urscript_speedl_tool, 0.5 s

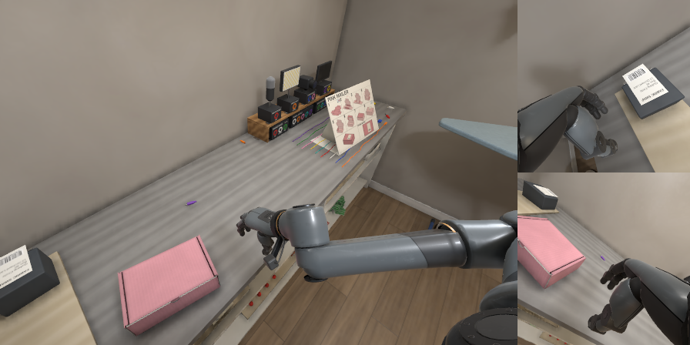R -10 522 332, -9 99 9, -69 -13 71, 63, tips 17 7 123, 27 87 124, 6 86 125, -16 87 121. L -709 490 151, 28 94 -19, 77 -34 -54, 51, tips 16 -13 123, 27 -81 125, 6 -81 125, -16 -81 121. Base. Camera 1475, 0 65 76, 100 0 0

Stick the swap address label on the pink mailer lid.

speedl(in_tool([0.000, 0.000, 0.000, 0.00, 0.00, 0.00]), a=5) # right
rq_move(89) # right
set_thumb([0.000, 0.000, 0.000]) # right
set_index([0.000, 0.000, 0.000]) # right
set_middle([0.000, 0.000, 0.000]) # right
set_ring([0.000, 0.000, 0.000]) # right
speedl(in_tool([-0.003, 0.000, 0.001, 0.00, 0.00, 0.00]), a=5) # left
rq_move(119) # left
set_thumb([0.000, 0.000, 0.000]) # left
set_index([0.000, 0.000, 0.000]) # left
set_middle([0.000, 0.000, 0.000]) # left
set_ring([0.000, 0.000, 0.000]) # left
set_base([0.028, -0.002, -0.307])
